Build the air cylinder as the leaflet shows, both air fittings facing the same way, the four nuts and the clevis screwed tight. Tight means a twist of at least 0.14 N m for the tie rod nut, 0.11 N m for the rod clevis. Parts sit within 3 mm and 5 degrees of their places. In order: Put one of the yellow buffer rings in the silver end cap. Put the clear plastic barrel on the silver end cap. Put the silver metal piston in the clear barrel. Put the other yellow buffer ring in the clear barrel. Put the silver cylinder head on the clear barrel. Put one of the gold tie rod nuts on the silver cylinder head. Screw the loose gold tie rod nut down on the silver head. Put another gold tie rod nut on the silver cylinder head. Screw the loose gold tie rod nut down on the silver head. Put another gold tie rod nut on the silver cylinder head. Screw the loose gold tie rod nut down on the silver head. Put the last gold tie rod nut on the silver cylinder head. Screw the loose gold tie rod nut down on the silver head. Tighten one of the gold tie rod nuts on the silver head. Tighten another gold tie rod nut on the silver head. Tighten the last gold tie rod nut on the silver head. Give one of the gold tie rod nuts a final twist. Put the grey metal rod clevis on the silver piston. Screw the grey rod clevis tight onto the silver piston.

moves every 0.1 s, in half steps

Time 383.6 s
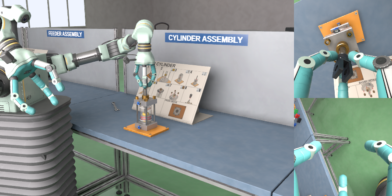C514 R436550449562575476431567528087t500449647i545525647m455525647e343543444 L497573602500600500415500553023t500520646i517490647m483491647e460538657

Lt500496501i495503500m505502500
Lt500499500i498501499m502501499
Lt500494496i490505494m510506494
Lt500487493i482510489m518510489
L498498502500508500500t500484491i478512486m522513486
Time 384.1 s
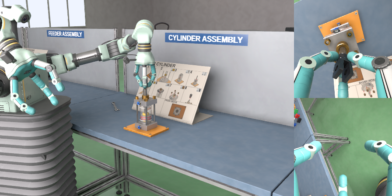C514 R436550449562575476431567528087t500449647i545525647m455525647e343543444 L497573602500600500415500553018t500517646i515491646m485492646e460538657

L496498502500548500500m521511487
L496500502500594500500
L496502504500626500500t500488494i482511489m518509489
L498504502500636500500t500490495i485510491m516508491
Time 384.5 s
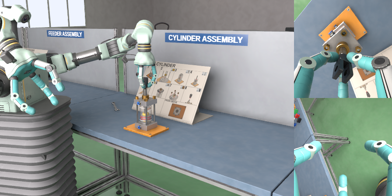C514 R436550449562575476431567527087t500449647i545525647m455525647e343543444 L497573602500600500448500585017t500516645i514491646m486493646e459536658

L498504502500638500500t500488494i483511489m519509489
L498502502500638500500t500487494i481512488m521510488
L498502504500640500500t500485493i480512488m522510487
L498502504500640500500e498490498
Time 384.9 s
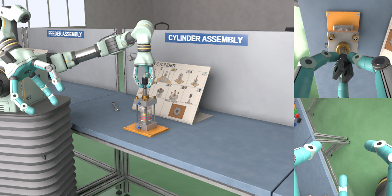C514 R436550449562575476431567528087t500449647i545525647m455525647e343543444 L497573602500600500530500596017t500517645i514492646m485493646e458532659

L498502504500640500500
L498502504500638500500
L498502504500638500500
L498502504500640500500
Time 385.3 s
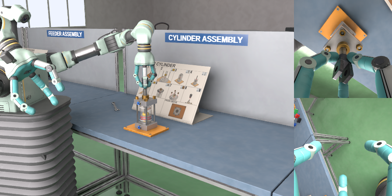C514 R436550449562575476431567528087t500449647i545525647m455525647e343543444 L497573602500600500587500550017t500517645i514492646m486493646e457529659

L498502504502640500500
L498502504502640500500
L498502504500638500500
L498502504500640500500
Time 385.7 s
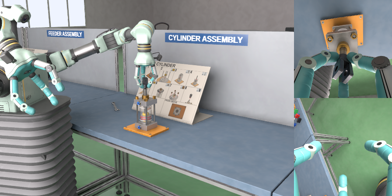C514 R436550449562575476431567528087t500449647i545525647m455525647e343543444 L497573602500600500594500467017t500517645i514492646m486493646e456525659

L498502504500640500500
L498502504500640500500m522509487
L498502504500638500500
L498502504500638500500
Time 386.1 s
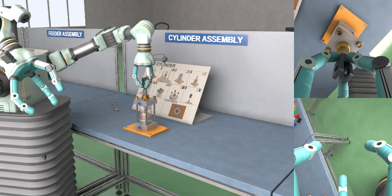C514 R436550449562575476431567527087t500449647i545525647m455525647e343543444 L496573602500600500527500404017t500517645i515492646m486493646e455522659

L498502502500640500500
L498502502500640500500
L500502502500640500500
L500502504500640500500
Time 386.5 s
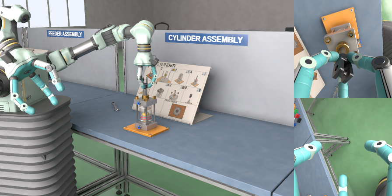C514 R436550449562575476431567527087t500449647i545525647m455525647e343543444 L496573602500600500445500417017t500516645i515492646m487492646e454520658

L498502504500640500500
L498502504500632500500
L498502502500592500500
L498502502500546500500
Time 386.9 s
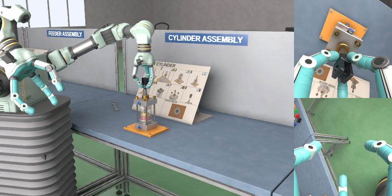C514 R436550449562575476431567527087t500449647i545525647m455525647e343543444 L496573602500600500402500479017t500516645i515492646m487491646e453519658

hold
Lm520512488
hold
Lt500489495i483508491m515509491
Lt500496498i494503497m505503497
L498500502t500501500i501500500m500499500
Lt500502500i502499500m498499500
L498498502t500503500i502499500m498499500
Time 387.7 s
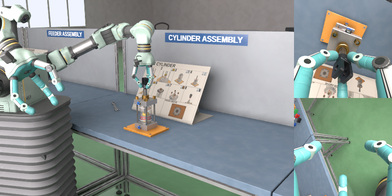C514 R436550449562575476431567528087t500449647i545525647m455525647e343543444 L496573602500600500401500486021t500518646i517491646m485490646e453518658

Lt500504500i503498500m497498500
L498496504500492500500t500509501i507495500m491495500
L498496504500454500500m492496500e506510496
L498496504500410500500m494498500
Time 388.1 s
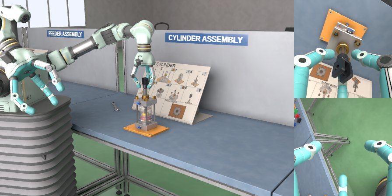C514 R436550449562575476431567528087t500449647i545525647m455525647e343543444 L496573602500600500404500471037t500527646i523487646m478486646e453519658

L498498502500376500500
L500496502500366500500t500501500
L498498502500364500500
L498498504500364500500
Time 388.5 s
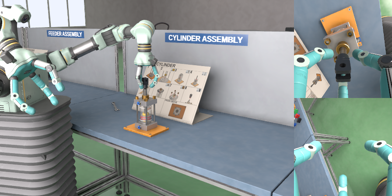C514 R436550449562575476431567527087t500449647i545525647m455525647e343543444 L497573602500600500456500410040t500528647i525486646m476486646e454520658

L498498504500364498500
L498498502500362500500
L498498502500362500500
L498498502498362500500e508520500
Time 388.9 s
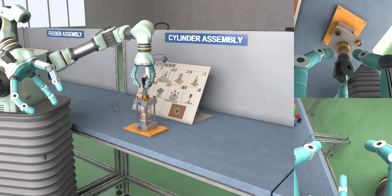C514 R436550449562575476431567527087t500449647i545525647m455525647e343543444 L497573602500600500537500407040t500528647i525486646m476486646e455522658

L498498502500364500500
L496498502500364500500
L498496502500364500500
L498498502500364500500
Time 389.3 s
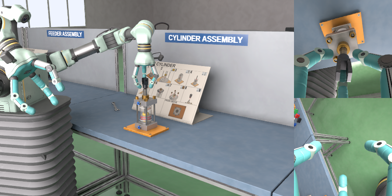C514 R436550449562575476431567527087t500449647i545525647m455525647e343543444 L497573602500600500594500466040t500528647i525486646m476486646e456525659

L498498502500364500500
L498498504500362500500
L498498504500362500500e510524494
L498498504500362500500
